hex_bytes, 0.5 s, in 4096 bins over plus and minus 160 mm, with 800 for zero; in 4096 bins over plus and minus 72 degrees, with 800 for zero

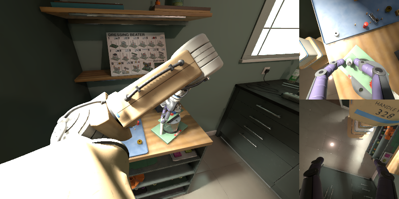R 306 141 -152, 0 100 0, -49 0 87, 126, tips 0 -74 146, 0 74 147. L 74 425 482, -35 94 2, 6 0 100, 22, tips 0 20 146, 0 -19 147. Base. Head 61 31. Camera 567, 0 52 86, 100 0 0

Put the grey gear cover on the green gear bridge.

7FE7FB8018008008000008008008008008008009D48266F07D67D6869AE680087280080078E801800800800800800
